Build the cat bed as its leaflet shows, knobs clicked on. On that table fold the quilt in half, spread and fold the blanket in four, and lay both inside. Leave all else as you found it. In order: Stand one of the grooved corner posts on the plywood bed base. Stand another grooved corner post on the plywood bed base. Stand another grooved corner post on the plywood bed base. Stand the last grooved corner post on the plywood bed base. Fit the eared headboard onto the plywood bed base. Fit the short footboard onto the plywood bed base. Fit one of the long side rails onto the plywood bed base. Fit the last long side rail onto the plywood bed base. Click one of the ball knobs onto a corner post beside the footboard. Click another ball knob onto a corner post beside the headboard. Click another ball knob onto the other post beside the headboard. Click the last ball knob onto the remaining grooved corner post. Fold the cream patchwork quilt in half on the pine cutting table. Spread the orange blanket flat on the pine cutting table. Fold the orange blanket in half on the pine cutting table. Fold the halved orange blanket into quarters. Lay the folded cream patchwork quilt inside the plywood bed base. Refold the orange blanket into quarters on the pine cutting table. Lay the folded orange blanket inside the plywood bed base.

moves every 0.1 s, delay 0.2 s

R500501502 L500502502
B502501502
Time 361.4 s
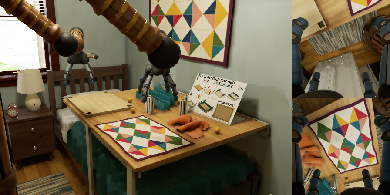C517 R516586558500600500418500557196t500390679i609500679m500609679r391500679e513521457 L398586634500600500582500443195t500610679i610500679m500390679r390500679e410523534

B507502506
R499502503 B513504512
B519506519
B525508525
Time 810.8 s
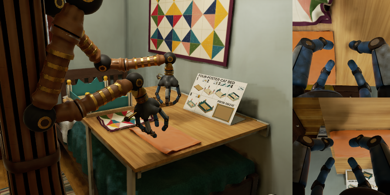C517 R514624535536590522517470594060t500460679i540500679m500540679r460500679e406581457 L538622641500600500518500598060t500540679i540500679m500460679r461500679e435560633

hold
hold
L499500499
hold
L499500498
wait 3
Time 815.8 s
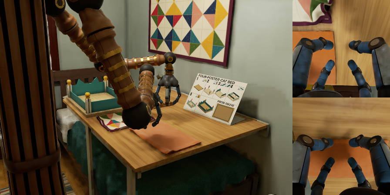C517 R503629566500600500517500599060t500460679i540500679m500540679r460500679e492581465 L538622640500600500518500598060t500540679i540500679m500460679r460500679e435560633

R499507499 L510508476t500504500
R499509500 L512510470
R499510500500501500500 L514511467
R499510500 L515511466
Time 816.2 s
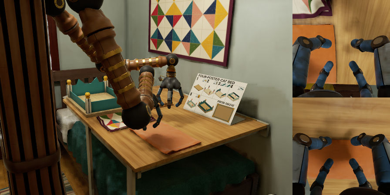C517 R503632566500600500517500599073t500454679i546500679m500546679r454500679e491581464 L543625631500600500518500598073t500546679i546500679m500454679r454500679e439560628

R498510500501500500500 L515512466
R498511500 L514514467
R498510500 L513516469
R498509501 L511518474
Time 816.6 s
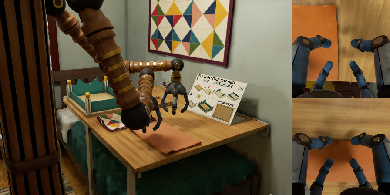C517 R502636567500600500518500598073t500454679i546500679m500546679r454500679e491581464 L549630616499600500518500598073t500546679i547500679m500453679r454500679e446560621

R499508500 L509519479
R499506500 L505516486
R498504500 L502511491
R498502500 L501506495
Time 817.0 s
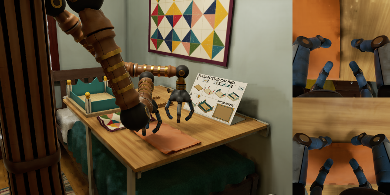C517 R502640567500600500518500598073t500454679i546500679m500546679r454500679e490581464 L554638605499600500518500598073t500546679i547500679m500453679r454500679e451559616

hold
R499501500
hold
hold
hold
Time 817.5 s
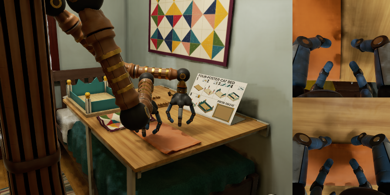C517 R502641567500600500518500598073t500454679i546500679m500546679r454500679e490581464 L555640603500600500518500598073t500546679i547500679m500453679r454500679e451559615

hold
L499500501
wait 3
R499511500 L497510499
R498521500 L496521498
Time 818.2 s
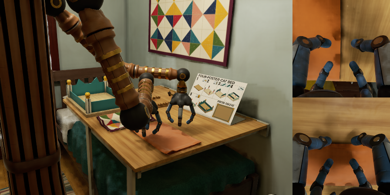C517 R502641567500600500518500598073t500454679i546500679m500546679r454500679e490581464 L555640604500600500518500598073t500546679i547500679m500453679r454500679e451559615

R498525500 L495525498
R499522501 L496523498
R499514501500500500500 L497514499
hold
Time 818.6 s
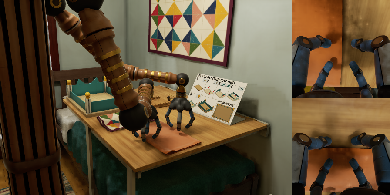C517 R502650568500600500518500598073t500454679i546500679m500546679r454500679e489582464 L553650603500600500518500598073t500546679i547500679m500453679r454500679e451560612

L499500500
hold
hold
R499502499 L499502500499499500500
R499504499 L499504500
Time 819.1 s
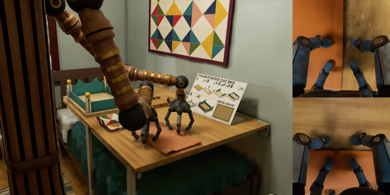C517 R502651568500600500518500598073t500454679i546500679m500546679r454500679e489582464 L553651603500600500518500598073t500546679i547500679m500453679r454500679e451560612

R499505500 L499505500
R499505500 L499505500
hold
hold
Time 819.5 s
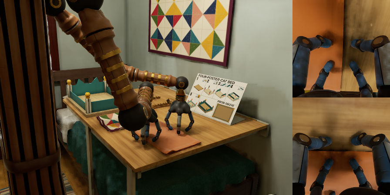C517 R502653568500600500518500598073t500454679i546500679m500546679r454500679e488582464 L553653603500600499517501599073t500546679i547500679m500453679r454500679e452560611

Rr499500500
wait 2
R499503499 L499502499m500501500
R499504499 L499504499
Li499500501
R499503500
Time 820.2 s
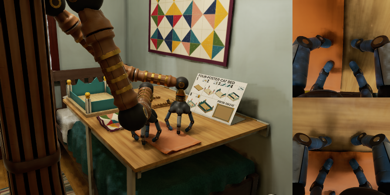C517 R502653568500600500518500598073t500454679i546500679m500546679r454500679e488582464 L553653603500600499517501599073t500546679i547500679m500454679r454500679e452560611

hold
hold
R500503500t500503500i497500500m500498501r501500501 L498503499t500497500i496500500m500503500r503500500
R500503501t500505500i495500500m500496501r504500501 L497503499t500495500i494500500m500505500r505500500
R501503501t500505500i495500500m500496500 L497503499t500495500r505500500
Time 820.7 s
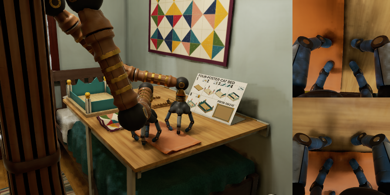C517 R502653568500600500518500598072t500454679i546500679m500546679r454499678e488582464 L553653603499600499517501599072t500546679i546501679m500454679r454500679e452560611

R501503501t500505500i495500500m499495500r505501500 L497503498t500495500i494499500m500505500r505500500
R501503501t500505500i495500500m499495500r505501500 L497503498t500495500i494499500m500505500r505500500
R500503501t500505500i495500500m499495500r505501500 L497503498t500495500i494499500r505500500
R500503501t500505500i495500500m499495500r504501500 L497503499t500495500i494499500m501504500r505500500
